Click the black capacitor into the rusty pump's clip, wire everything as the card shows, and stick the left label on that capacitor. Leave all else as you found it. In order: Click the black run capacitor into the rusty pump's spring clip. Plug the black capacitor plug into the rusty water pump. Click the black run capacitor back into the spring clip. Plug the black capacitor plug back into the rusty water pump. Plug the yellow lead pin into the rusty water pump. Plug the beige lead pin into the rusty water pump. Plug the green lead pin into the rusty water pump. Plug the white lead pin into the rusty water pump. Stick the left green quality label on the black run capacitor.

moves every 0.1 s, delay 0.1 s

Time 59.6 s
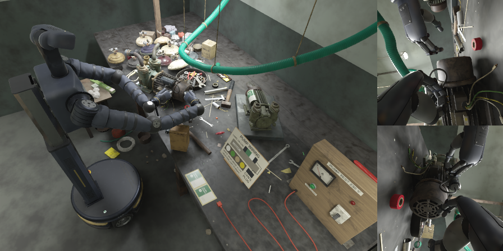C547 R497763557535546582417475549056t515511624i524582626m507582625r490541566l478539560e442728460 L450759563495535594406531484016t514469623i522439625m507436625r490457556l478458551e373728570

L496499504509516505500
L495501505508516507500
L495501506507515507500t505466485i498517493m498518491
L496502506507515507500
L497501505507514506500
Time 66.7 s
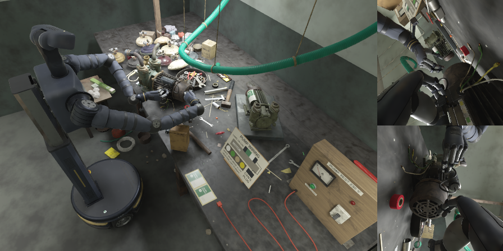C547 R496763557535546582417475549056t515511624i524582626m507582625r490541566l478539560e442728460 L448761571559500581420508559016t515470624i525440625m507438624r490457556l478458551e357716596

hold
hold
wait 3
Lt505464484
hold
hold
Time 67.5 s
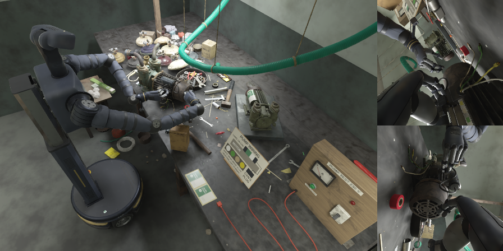C547 R496763557535546582417475549056t515511624i524582626m507582625r490541566l478539560e442728460 L448761571559500581420508559016t515470624i525440625m507439624r490457556l478458551e357716596

hold
hold
hold
hold
hold
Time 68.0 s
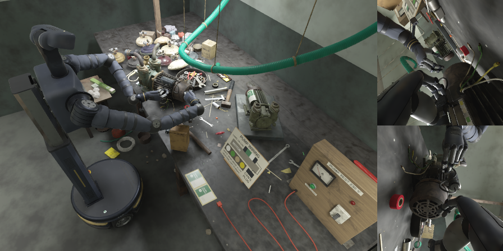C547 R496763557535546582417475549056t515511624i524582626m507582625r490541566l478539560e442728460 L448761571559500581420508559016t516470624i525440625m506439624r490457556l478458551e357716596

hold
L503500501
L503501501
L503502501i495518492m499512495
L503503501
L503503501
L503504501
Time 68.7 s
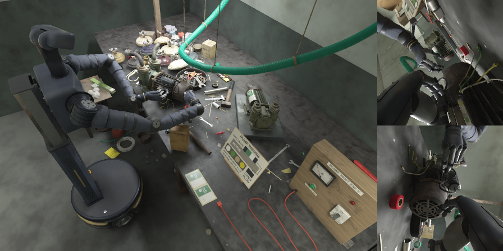C547 R496763557535546582416475549056t515511624i524582626m507582625r490541566l478539560e442728460 L448762571559500581420508559016t515470624i523440625m506439625r490457556l478458551e357716596

hold
L503505501
hold
L502506501
L502506501
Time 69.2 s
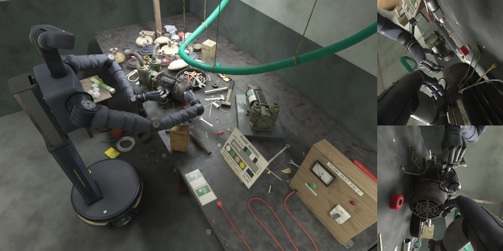C547 R496763556535546582416475549056t515511624i524582626m507582625r490541566l478539560e442728460 L448762571559499581420508559016t514470624i523440625m506439625r490457556l478458551e357717595

L503507501499500501500
L502507501
L502507501
hold
L502507501
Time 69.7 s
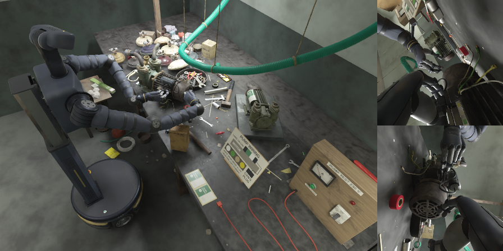C547 R496763556535545582416475549056t515511624i524582626m507582625r490541566l478539560e442728460 L448763571559499581420509559016t513470624i522440625m506439625r490457556l478458551e357717595

hold
Lt508464484
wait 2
L502508502
L502509502
L502510501
L502511501
L502511502
L502512502t507464484i499517493m499515492
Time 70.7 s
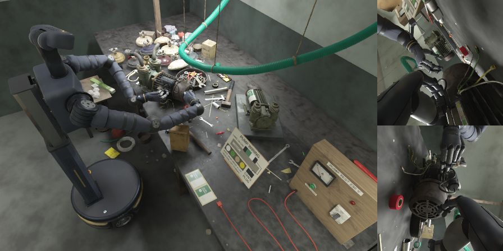C547 R496763556535545582416475549056t515511624i524582626m507582625r490541566l478539560e442728460 L448763570559498581420509559016t512470624i522440625m506439625r490457556l478458551e357718595

hold
hold
hold
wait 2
L502511502498500503500
L502511502496501504500
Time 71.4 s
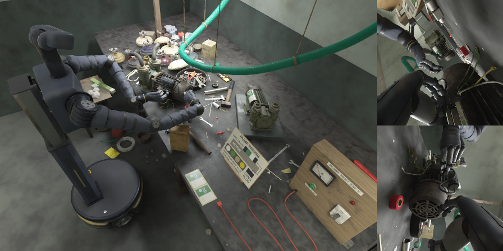C547 R496763556535545582416475549056t515511624i524582626m507582625r490541566l478539560e442728460 L448763570559498581420510559015t512470624i523440625m505439624r490457556l478458551e357718595

L502511503496501505500
L502510503496500505500
L502510503496500505500
L502510503496500505500
L502510503496500504500e500495502
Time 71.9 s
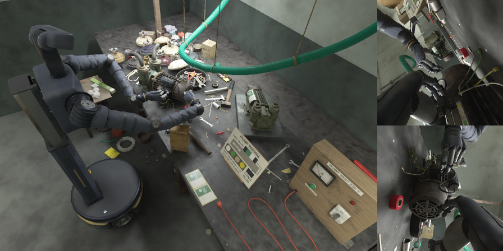C547 R496763556535545582416475549056t515511624i524582626m507582625r490541566l478539560e442728460 L448763571559505581420510558015t512470624i523440625m505439624r490457556l478458551e356717596

L502510503496501504500
L502510503
hold
L502510503499500503500
hold
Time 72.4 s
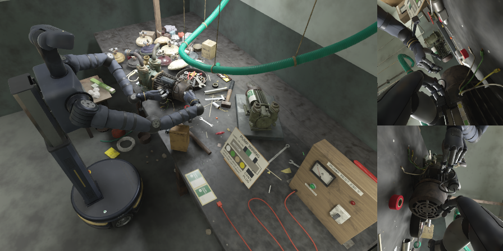C547 R496763556535545582416475549056t515511624i524582626m507582625r490541566l478539560e442727460 L448763571559508580419510558015t512470624i523440625m505439624r490457556l478458551e356715597

hold
L502507503t503481494i499508497m501508497
L502504503t499500500i500501500m500501500
L502502503t500501500i500499500m500499500
L502500503t499502500i500497500m499497500
L502499503t499502500i500496500m499495500
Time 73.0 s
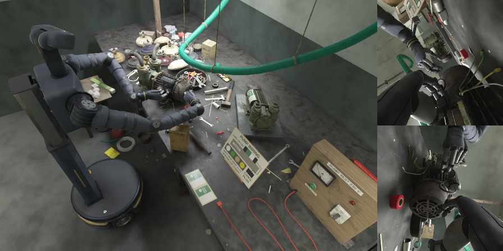C547 R497763556535546582417475549056t515511624i524582626m507582625r490541566l478539560e442728460 L448762571559510580419509558020t513473624i523439625m505438624r490457556l478458551e356714597

L502499502t500503499i500494500m500495500r500501502l500501501
L501499501t501501500i500495501m501496501r500504504l500500503
L500498500t502500500r500501505l500501503
L500497500t502499501m501498501r500501503l501502506
L500497500t502498500m501499500r500499505
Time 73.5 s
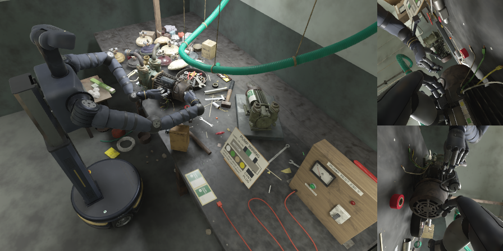C547 R497763557535546582417475549056t515511624i524582626m507582625r490541566l478539560e442727460 L449761571559510580419509559030t515477624i523432626m505432625r490459560l478460555e356713598

L500498500t501497500l500500503
L500498500l500500502
Li500499500r500500502
Lt499497500
Lr500501501
Lt498496499r500501501
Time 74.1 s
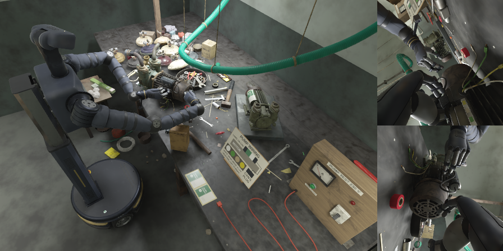C547 R497763557535546582417475549056t515511624i524582626m507582625r490541566l478539560e442727460 L449761572559511580419509558029t516476625i523431626m506432625r490460566l478461559e356713598

hold
Lt497496499
hold
Lt497496499
Lt498498499i500505499m500504500
L500500498t499499500i500506500m500505500
L499500498
L499500498t499499500i500504500m500505500
Li500506500m500505500
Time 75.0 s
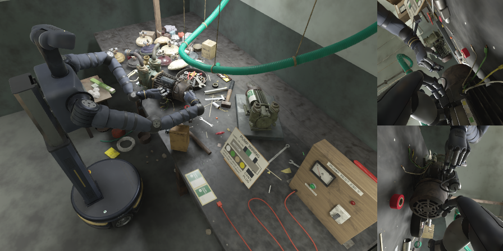C547 R497763557535546582417475549056t515511624i524582626m507582625r490541566l478539560e442727460 L449761571559510580419509558024t516477625i523437626m506437625r490460566l478461559e356713598

Lm500505500
Li500505500m500505500
Li500501500m500505500
Lm500505500
Lt499496499i500503499m500500499
Lt500483496i499509497m500505497r500500499l500500499
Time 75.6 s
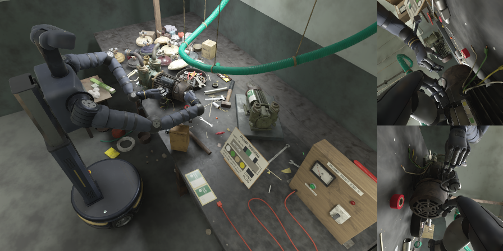C547 R497763557535546582417475549056t515511624i524582626m507582625r490541566l478539560e442727460 L449761571559510580419509559018t515476625i524442626m506444625r490460566l478461559e356713598

Lt502471491i498514494m499511493r500500497l501500497
Lt503464486i496518492m499515491
Lm499515492r500500497
Lr500500497l500500498
Ll500500498
Lr500500497l500499498
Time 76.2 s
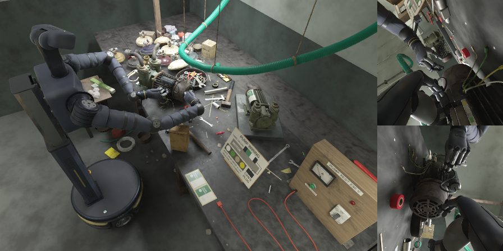C547 R497763557535546582417475549056t515511624i524582626m507582625r490541566l478539560e442727460 L449761571559510580419509558016t516475624i523443625m509444625r490460561l479461555e356713598

hold
L500501499501500502500m496516492r500499497l500499498
L501502498502500504500
L502502498502500504500
L502501498502500504500i498519492m502512493r499499498l500499498
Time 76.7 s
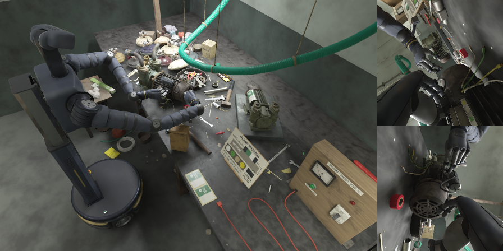C547 R496763557535546582416475549056t515511624i524582626m507582625r490541566l478539560e442727460 L449761571558511580419505558013t515474624i522442625m503450623r491459558l479459553e356713598

L502502498502501503500t504466487m503507497
L502504498501501502500
L502506498501500502500m500508495r500498499
L501507499500500502500
L501508499
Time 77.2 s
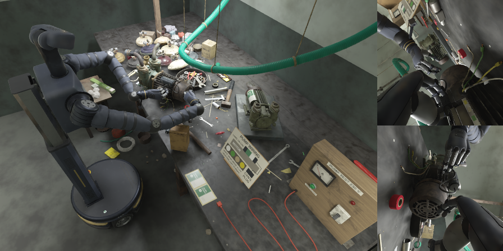C547 R496763557535546582416475549056t515511624i524582626m507582625r490541566l478539560e442727460 L449761570558510581419501558013t516474624i524443626m506448623r490457556l478458551e357712597

L501509499
hold
hold
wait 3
L500508500t501482495i498509497m499504498
L500507500t500501500i500501500m500501500
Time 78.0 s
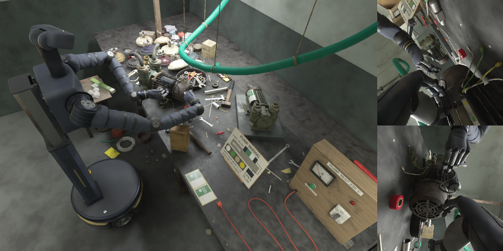C547 R496763556535545582416475549056t515511624i524582626m507582625r490541566l478539560e442727460 L449761570558510581419501558013t516474624i524443626m506448623r490457556l478458551e357712597

L500505500t500502500i500499500m500499500
L500504500t501502500i500498500m501497500e502497500
L499503500t500502500i500496500m501494501
L499502500t500505500i500489500m501484502r500501502l500501501
L499501500t500507500i500488500m501477503r500504503l501503503
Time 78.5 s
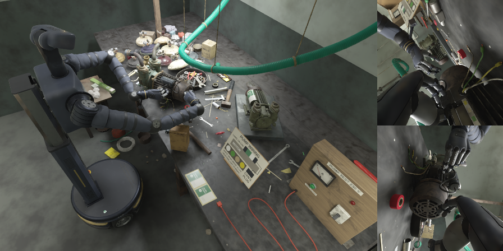C547 R496763557535546582417475549056t515511624i524582626m507582625r490541566l478539560e442728460 L449761571558511581419501559022t516479624i524438626m506446622r490457556l478459551e357711598

L500500500t500502500m500475503r500501505l501502505
Lt500497500m500489501r500501504
Lm499500500r500499505l500500502
L499499500t499497500m500505500r500501505l500500502
Lt499498500
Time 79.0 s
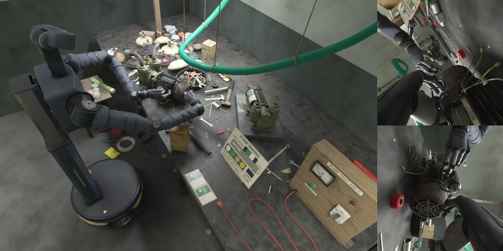C547 R497763557535546582417475549056t515511624i524582626m507582625r490541566l478539560e442728460 L449761571558512580419500559036t516479624i524429626m506427625r490459564l478461556e357711598

L499499498t499498500r500500502l500500502
L491498488r500500501
L483497477498501501500l500500502
L479500474495504505500e497498503
L478505478492507508500e493493507
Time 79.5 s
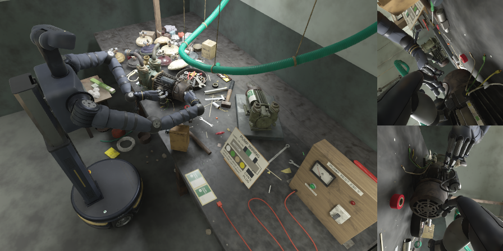C547 R497763557535546582417475549056t515511624i524582626m507582625r490541566l478539560e442728460 L443761563560516578421500561034t515478624i524429626m506429625r490460566l478461559e356711598

L480508482489508510500l501500501e490494508
L481509485489508510500e488493510
L482509485489508510500e489492509
L483509485489508510500e489492509
L483511490490509511500e487490510
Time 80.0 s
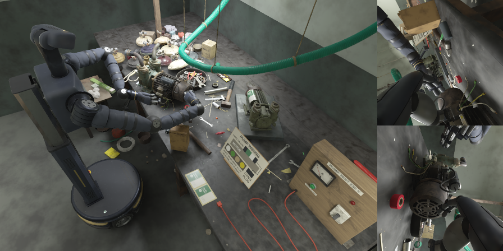C547 R497763557535546582417475549056t515511624i524582626m507582625r490541566l478539560e442727460 L433766553566543562431500573034t515477624i524429626m506429625r490460566l479461560e350707603

L484513495491509511500e486488511
L485514498492510511500
L485514500492510511500
L487513500493509509500
L489511500494507508500
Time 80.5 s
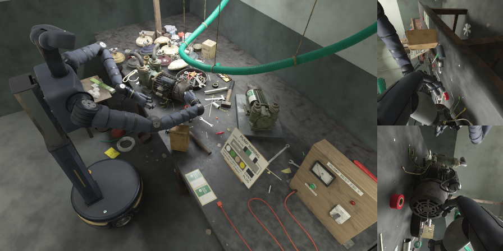C547 R497763557535546582417475549056t515511624i524582626m507582625r490541566l478539560e442727460 L424774550565563542446499584034t515477624i524429626m506429625r490460566l479461560e343702608

L491509500495506507500
L494506501496504505500
L497503501498502503500
hold
hold
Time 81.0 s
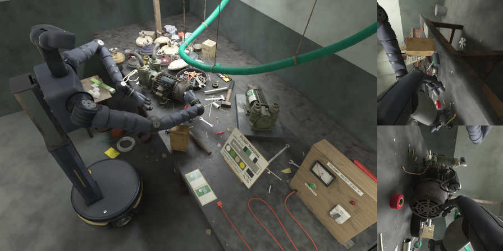C547 R497763557535546582417475549056t515511624i524582626m507582625r490541566l478539560e442727460 L421778550562571535451500587034t515477624i524429626m506429625r490460566l479461560e341699610

Li499500500
Lt500504501i499495501m499504498
Lt500514502i497484502m499516487
Lt500526501i494473500m499526469
Lt500529498i493473497m500523460
Lt500521497i494482496m501510469
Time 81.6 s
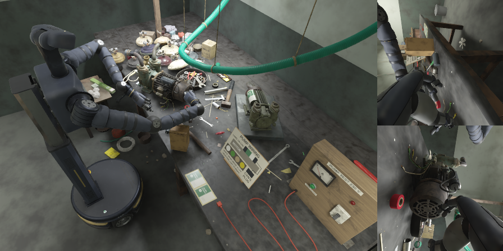C547 R497763557535546582417475549056t515511624i524582626m507582625r490541566l478539560e442727460 L421778550562571535451500587058t515502626i518402626m505455595r490460566l479461560e341699610

Lm501502481
hold
Lm500500495
hold
hold
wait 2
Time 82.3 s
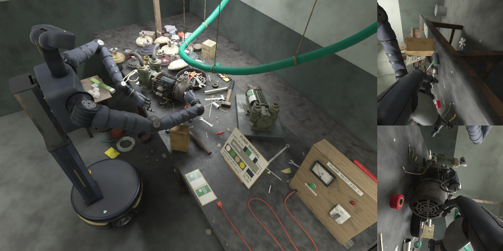C547 R497763557535546582417475549056t515511624i524582626m507582625r490541566l478539560e442727460 L421778550562571535451500587071t515512623i515396624m506456574r490460566l479461560e341699610

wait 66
Lm500500501
Li502498499m500499511
Li506498500m499488533
Li507498500m499459547
Li506497500m500446538
Lm501451517
Lm501472502
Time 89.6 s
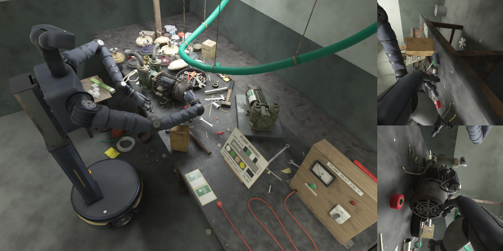C547 R497763557535546582417475549056t515511624i524582626m507582625r490541566l478539560e442727460 L421778550562571535451500587093t515512623i523395624m505412626r490460566l479461560e341699610

hold
hold
L504495499503497496500t500490502i500505501m500505500
L509490499505493493500t500483502i500512501m500512500
L512487499507491491500t500485501
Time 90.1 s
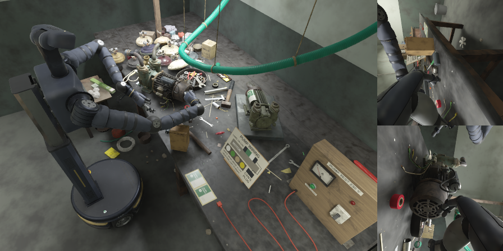C547 R497763557535546582417475549056t515511624i524582626m507582625r490541566l478539560e442727460 L422776550563567538448499586094t515507624i523400626m506397626r490460566l479461560e342701609

L513485500508489489500t500490500i500506499m500511500e515510491
L513484499508489489500t500491500i500507499m500512500
L514484500509489489500t500487500i500509500m500512500
L514486503510489489500t500488500i500510500m500512500
L515488506511491489500t500491500i500511500m500512500
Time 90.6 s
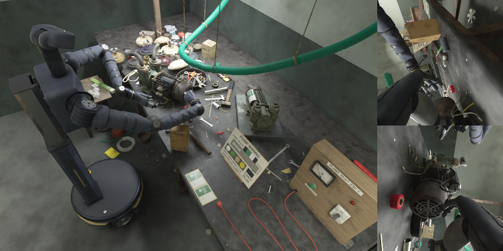C547 R497763557535546582417475549056t515511624i524582626m507582625r490541566l478539560e442727460 L430767551564547560432499573056t515487625i523415626m506416626r490460566l479461560e350707603

L515491510513492490500t500498500i500510500m500505500
L514493513514493491500t500498500i500505500m500505500
L514493513513493492500t500499499m500502499e513505490
L514493513512494492500t501487497i500506499m500508498r500500498l500500498e513503490
L513495512511495493500t500496499i500504499m500503499r499500500l500500499e510503492
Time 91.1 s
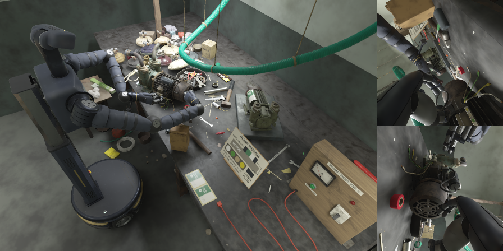C547 R497763557535546582417475549056t515511624i524582626m507582625r490541566l478539560e442728460 L438761558560520577422496562039t515480624i523425626m506427625r490460566l479461560e357711598

L512497512508496495500t500502501i500501500m501499501r500500501l500500501e507502494
L511499514505498497500r500500501l500500501
L511501516t500504501
L510503516m500499500
L509502513500500500500
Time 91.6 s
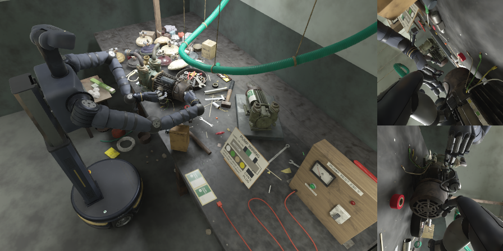C547 R497763557535546582417475549056t515511624i524582626m507582625r490541566l478539560e442727460 L445760566557507582418495558037t515480625i523427626m507427626r490460566l479461560e358711597

L508502511
L506501509
L503500505
hold
hold
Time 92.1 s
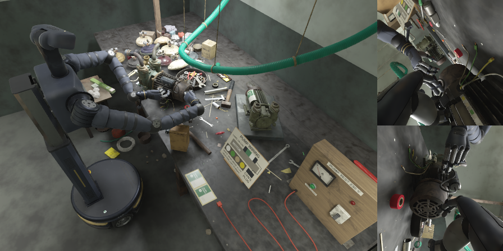C547 R497763557535546582417475549056t515511624i524582626m507582625r490541566l478539560e442727460 L448761571557507582418495558038t515480625i523427626m507427625r490460566l479461560e358711597

hold
L500501500499500498500t500494500i500506500m500505500
L499501500498500496500
L499502500497500495500t500494500i500506500m500505500e500503499
L499502500497500495500t500495500i500506500m500505500
L499501500498500497500t500495500i500506500m500505500
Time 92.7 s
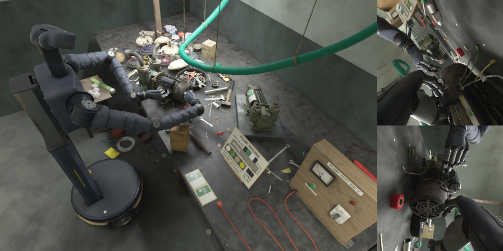C547 R497763557535546582417475549056t515511624i524582626m507582625r490541566l478539560e442728460 L448762571558506581418502558026t515474625i523433626m507432625r490460566l479461560e358712597

Lt500500499i500506500m500505500
L500500500i500501500m500505500
Li500501499m500505500
Lm500506500
Li500503499m500501499
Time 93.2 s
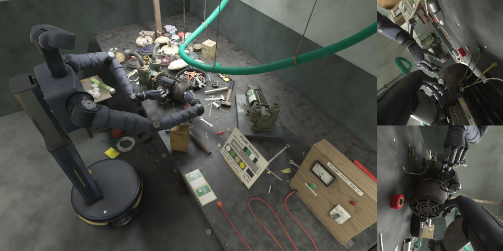C547 R497763557535546582417475549056t515511624i524582626m507582625r490541566l478539560e442728460 L448762571558506581418504558021t515474624i524436626m507439626r490460566l479461560e357713597

Lt501487497i499509498m499506497r500500498l500500499
Lt503474491i498515495m499512493r500500497l501500497
Lt504466487i497519493m499516492r500500497
Lt504468487r500500497l501499497
Li497519493m499516492r500500497
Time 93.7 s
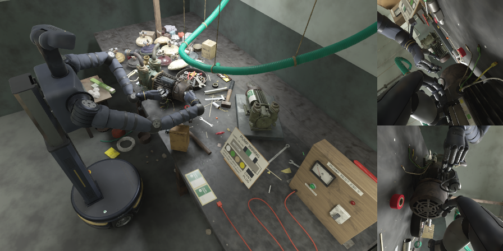C547 R497763557535546582417475549056t515511624i524582626m507582625r490541566l478539560e442728460 L448762571558506581418504558016t515471624i524438625m507441625r490460563l479461557e357713597

Lr500500497l500500498
Lt503469487r500500497l500500498
Ll500500498
Lr500499497l500499498
hold
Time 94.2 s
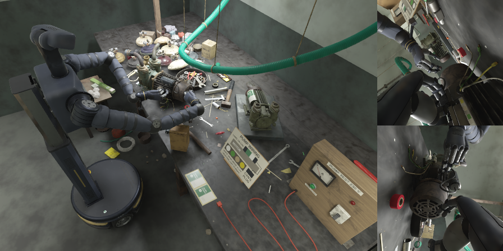C547 R497763557535546582417475549056t515511624i524582626m507582625r490541566l478539560e442728460 L448762571558506581418504558016t516471624i524438626m508441625r490460559l479460553e357713597

hold
L500500500501500502500r500499499l500499498
L501499500502500504500
L501498499503500504500
L502498499503500504500m498515493r499499499
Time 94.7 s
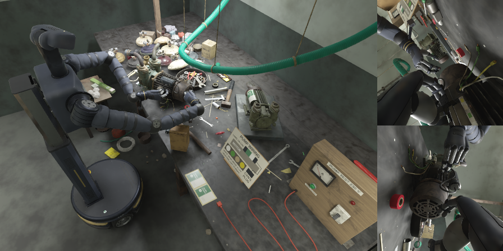C547 R497763557535546582417475549056t515511624i524582626m507582625r490541566l478539560e442728460 L448761571557507582418499558016t517471624i524438626m508441625r490458557l478459551e358711597

L502498499503500504500
L502497499502500503500
L502498499501500502500t500467486m498513493r500499499
L502498499
hold
